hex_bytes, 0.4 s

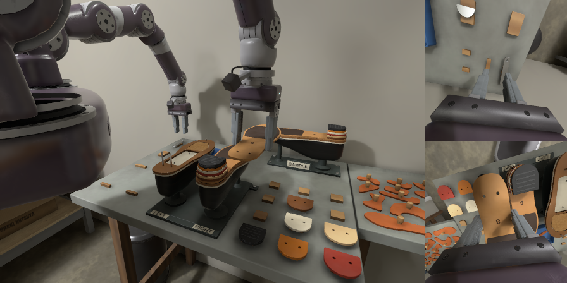R 87 161 474, -2 100 0, -87 -1 49, 65. L -145 275 976, 2 100 1, -91 1 42, 34. Base. Camera 359, 0 32 95, 100 1 0

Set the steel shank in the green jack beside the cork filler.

7FD8028018008008006AD775941A0A7E6830754A43800800800
